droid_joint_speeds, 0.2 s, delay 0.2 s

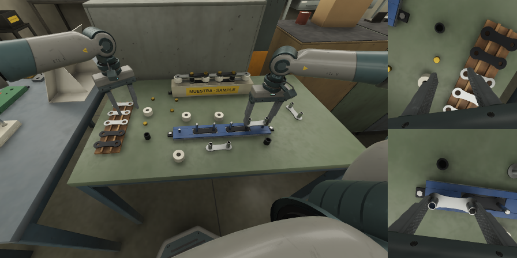R joints 116 77 -120 121 -88 84 -120, 458 -453 65, -1 -1 -100, 30 95 -1, 92. L joints 99 17 -99 79 -80 86 -105, 683 59 109, 0 0 -100, -26 97 0, 63. Torso joints 671. Camera 129 -30 533, 61 -23 -75, -36 -93 0

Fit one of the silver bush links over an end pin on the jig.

[-0.05, -0.01, -0.01, 0.00, -0.04, -0.05, 0.01, 0.37, 0.00, 0.00, 0.00, 0.00, 0.00, 0.00, 0.00, 0.51, 0.000]
